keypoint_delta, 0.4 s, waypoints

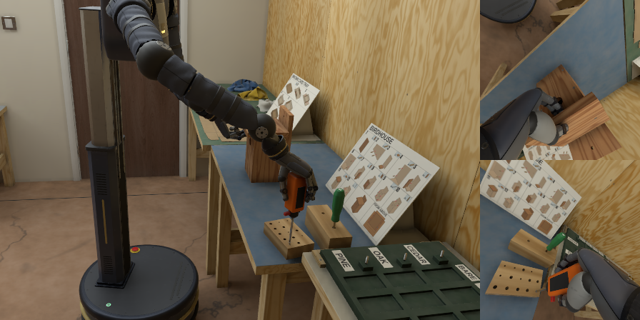R 182 527 1023, 2 100 -3, 100 -1 6, 33, tips -4 21 121, 23 65 124, 6 73 125, -13 77 122, -28 88 110. L 54 515 1551, 98 1 20, 1 -100 0, 12, tips 15 -32 124, 22 -59 126, 7 -59 125, -10 -43 56, -22 -42 51. Base. Camera 723, 2 39 92, 100 -6 0

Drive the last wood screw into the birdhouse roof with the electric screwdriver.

R501443500514500501484500499t509534490i499488496m499488496r500494499l500501500 L500500500501512500501488501t502468485i497522490m498513494r500500500l500500500 B500500500
